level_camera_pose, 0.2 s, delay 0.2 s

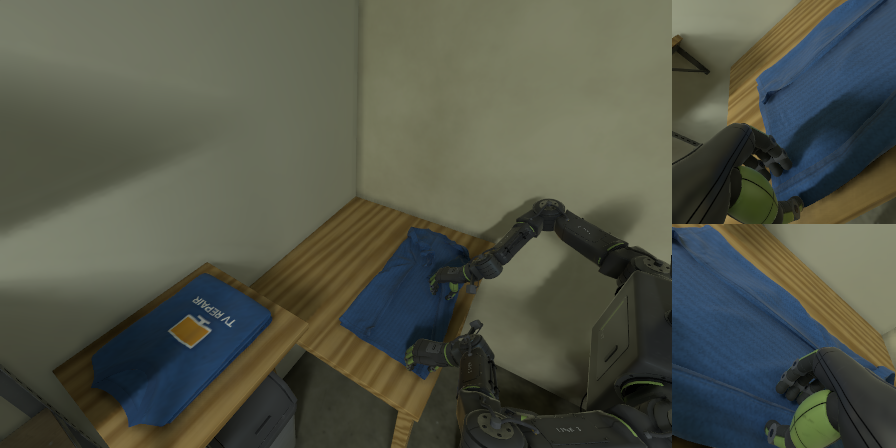R 362 925 784, -5 100 3, -83 -5 56, 31, tips 15 24 124, 21 70 125, 4 70 125, -13 70 122, -28 72 109. L 239 925 517, -5 100 2, 83 5 -56, 31, tips 15 -24 124, 21 -70 125, 4 -69 125, -13 -70 122, -28 -72 109. Base. Camera 1745, -1 60 80, 100 2 0
R590731446495600503417495556031t500500500i500500500m500500500r500500500l500500500 L560731379495600502583505444031t500500500i500500500m500500500r500500500l500500500 B500500500

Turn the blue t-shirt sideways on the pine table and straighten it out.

R591732446495600503417495556024t499508500i500496500m500496500r500495500l500495500 L560731379495600502583505444025t500495500i500505500m500505500r500506500l500505500
